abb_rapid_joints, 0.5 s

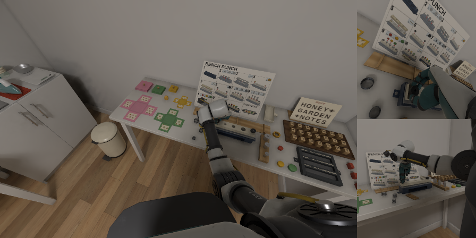R joints 22 3 81 -24 -77 48, 539 -326 882, 0 1 -100, 67 -74 -1, 19, tips 16 30 124, 25 63 125, 5 63 125, -10 41 57, -22 41 52. Torso joints 419. Base. Camera 70 -16 1517, 63 -11 -77, -17 -99 0
MoveAbsJ [22.0,3.1,81.0,-23.6,-77.0,47.6], vmax, fine, tool0;
g_MoveTo 18.6;
Set_thumb [15.6,29.5,124.2];
Set_index [24.7,63.2,125.5];
Set_middle [4.9,63.0,124.7];
Set_ring [-9.8,40.9,57.1];
Set_little [-21.6,40.9,52.1];
Set_torso [418.8];
Set_base [0.0,0.0,0.0];

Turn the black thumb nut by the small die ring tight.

MoveAbsJ [42.4,-1.2,45.6,-36.1,-100.1,107.5], vmax, fine, tool0;
g_MoveTo 3.6;
Set_thumb [18.4,59.1,113.0];
Set_index [20.8,47.3,119.5];
Set_middle [5.0,48.6,118.0];
Set_ring [-10.8,42.4,55.7];
Set_little [-21.9,41.6,50.5];
Set_base [-0.1,0.1,0.0];
